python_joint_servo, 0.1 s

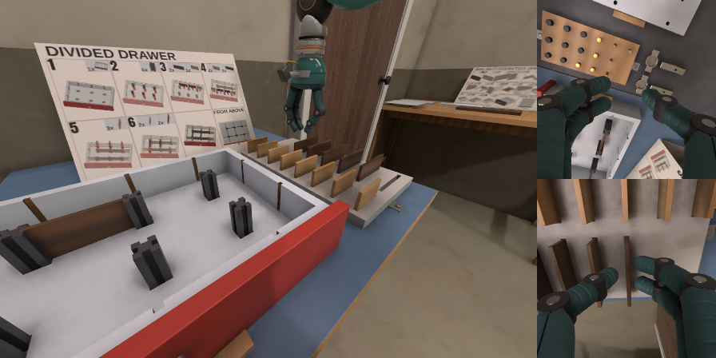R joints 92 70 -86 77 101 -79 17, 548 -360 75, 1 0 -100, 99 15 1, 15, tips 0 -17 145, 12 16 146, -12 16 147. L joints 107 97 -80 110 -69 95 61, 393 366 234, 0 -1 -100, 91 41 0, 31, tips 0 25 145, 12 -23 147, -12 -23 147. Torso joints 472. Base. Head -30 30. Camera 186 -46 188, 75 -44 -50, -50 -86 0
right.servo_j([1.610, 1.215, -1.498, 1.342, 1.758, -1.373, 0.293])
right.gripper.move(0.015)
right.move_thumb(0.000, -0.017, 0.145)
right.move_index(0.012, 0.016, 0.146)
right.move_middle(-0.012, 0.016, 0.147)
left.servo_j([1.873, 1.694, -1.403, 1.928, -1.202, 1.652, 1.069])
left.gripper.move(0.031)
left.move_thumb(0.000, 0.025, 0.145)
left.move_index(0.012, -0.023, 0.147)
left.move_middle(-0.012, -0.023, 0.147)
torso.move(0.472)
base.move(0.000, 0.000, 0.000)
head.move(-0.528, 0.524)

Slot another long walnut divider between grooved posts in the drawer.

right.servo_j([1.583, 1.206, -1.498, 1.300, 1.752, -1.358, 0.255])
right.move_thumb(0.000, -0.016, 0.146)
right.move_index(0.012, 0.015, 0.146)
right.move_middle(-0.012, 0.016, 0.146)
left.servo_j([1.872, 1.695, -1.403, 1.927, -1.202, 1.652, 1.068])
left.move_index(0.012, -0.024, 0.147)
left.move_middle(-0.012, -0.024, 0.147)
head.move(-0.526, 0.524)
